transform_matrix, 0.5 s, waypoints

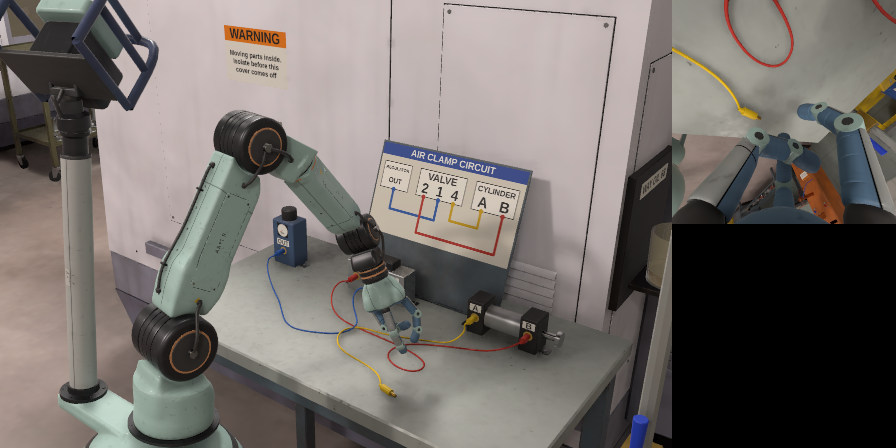R 407 -203 95, 4 -44 -90, 5 -89 44, 38, tips 0 29 102, 23 13 147, -23 13 147. Base. Camera -734 -939 958, 72 57 -40, 62 -78 -1
matrix: 0.998 0.053 0.039 0.407 0.065 -0.894 -0.443 -0.203 0.011 0.445 -0.896 0.095; gripper: 0.038; thumb: 0.000 0.029 0.102; index: 0.023 0.013 0.147; middle: -0.023 0.013 0.147
base: 0.000 0.000 0.000

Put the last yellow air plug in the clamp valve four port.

matrix: 0.973 -0.211 -0.093 0.352 -0.230 -0.882 -0.411 -0.195 0.005 0.421 -0.907 0.067
